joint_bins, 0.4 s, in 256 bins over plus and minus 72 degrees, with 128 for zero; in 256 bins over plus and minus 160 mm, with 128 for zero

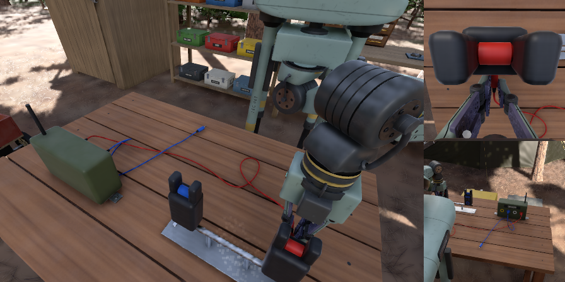R joints -59 107 72 102 70 102 140, 695 38 92, 3 -1 -100, -14 -99 0, 10. Torso joints 551. Base. Camera 915 -39 434, -73 -26 -63, -36 93 4

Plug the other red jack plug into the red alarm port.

131 128 129 124 129 128 130 0 128 128 128 128
